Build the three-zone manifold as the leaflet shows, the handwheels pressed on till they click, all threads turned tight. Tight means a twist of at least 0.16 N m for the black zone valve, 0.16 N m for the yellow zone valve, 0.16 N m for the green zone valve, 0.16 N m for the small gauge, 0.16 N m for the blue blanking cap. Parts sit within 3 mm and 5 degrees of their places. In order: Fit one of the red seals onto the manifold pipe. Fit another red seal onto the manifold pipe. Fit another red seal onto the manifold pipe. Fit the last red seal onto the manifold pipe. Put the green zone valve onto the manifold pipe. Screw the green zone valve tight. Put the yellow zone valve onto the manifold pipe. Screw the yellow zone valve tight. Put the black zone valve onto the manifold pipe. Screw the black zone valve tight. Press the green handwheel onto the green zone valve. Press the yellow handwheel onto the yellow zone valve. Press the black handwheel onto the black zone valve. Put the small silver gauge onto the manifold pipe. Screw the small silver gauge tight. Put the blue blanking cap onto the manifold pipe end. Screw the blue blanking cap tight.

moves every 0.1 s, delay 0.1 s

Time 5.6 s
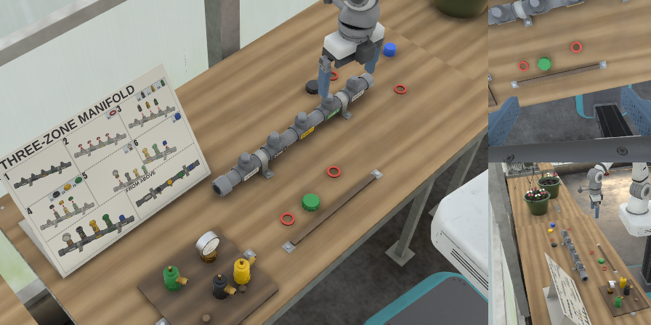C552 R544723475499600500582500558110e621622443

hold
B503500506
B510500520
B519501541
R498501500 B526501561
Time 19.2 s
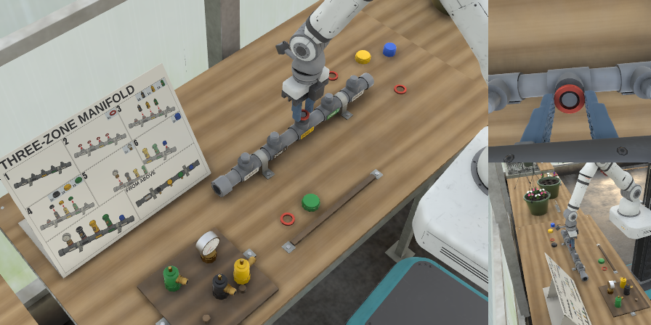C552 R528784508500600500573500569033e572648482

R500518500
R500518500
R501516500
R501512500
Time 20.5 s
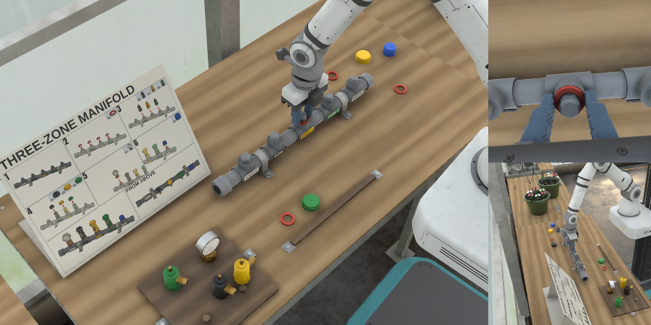C552 R528789508500600500573500569033e570651484

hold
hold
hold
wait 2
R501487500
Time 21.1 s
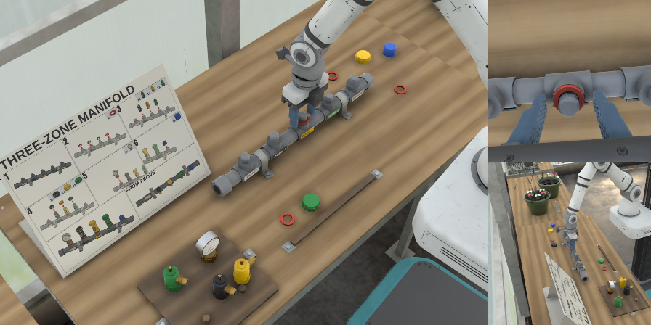C552 R528788509500600500573500569050e570651484

R504476502
R518473511
R533481519
R542490526
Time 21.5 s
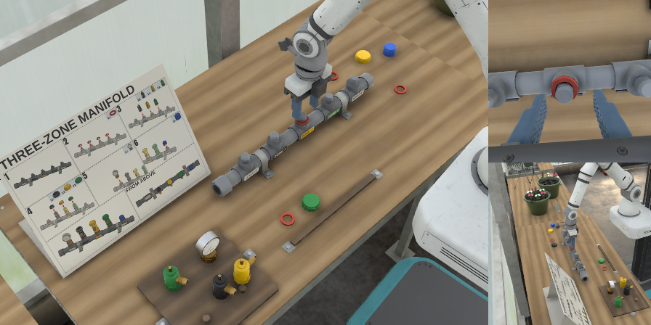C552 R531781510500600500573500569050e575645482

R546497527
R547500527
R547500527
R547502528
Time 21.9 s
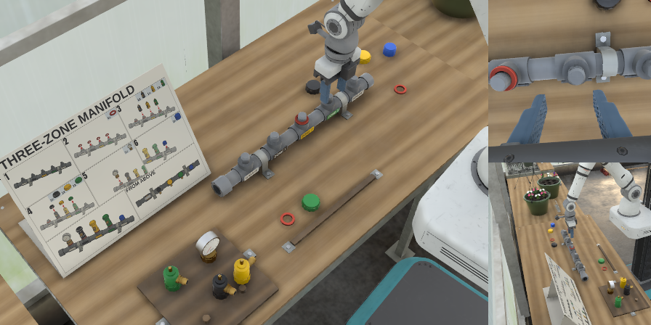C552 R549778521499600500573501569050e586641488

R546505527
R545512527
R544517526
R544521525
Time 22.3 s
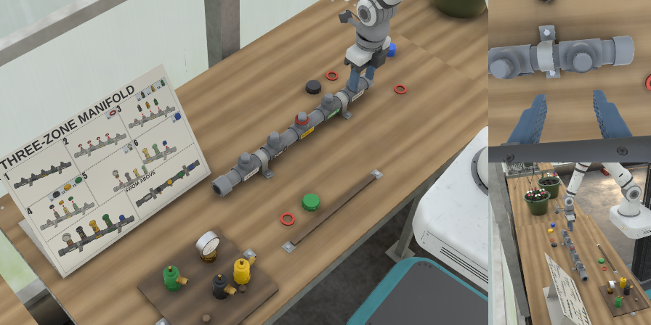C552 R568781533499600500573500569050e595641497

R543521525
R543521525
R541520525
R536518521
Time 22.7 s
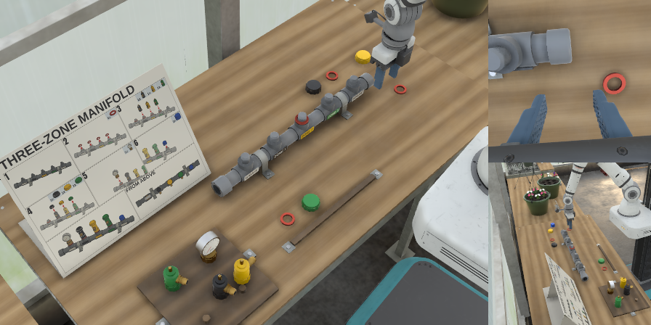C552 R586789544500600500573500569050e603647508

R527513517
R515507509
R505502503
hold
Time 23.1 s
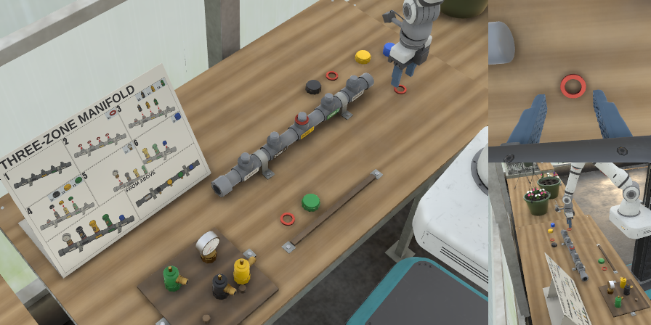C552 R597795551500600500573500569050e609652516

hold
R500500500
R500502500
R501511500
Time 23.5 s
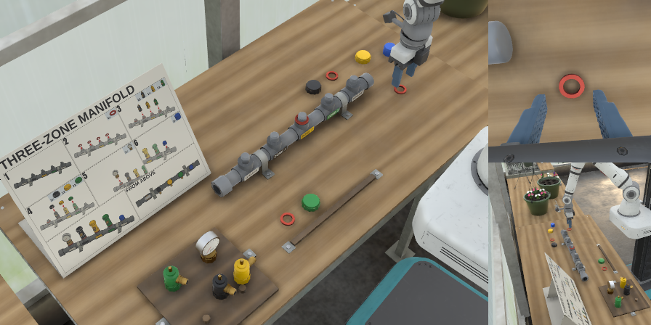C552 R597795551500600500573500569050e609652516

R502520501
R502522501
R501518500
R500510500
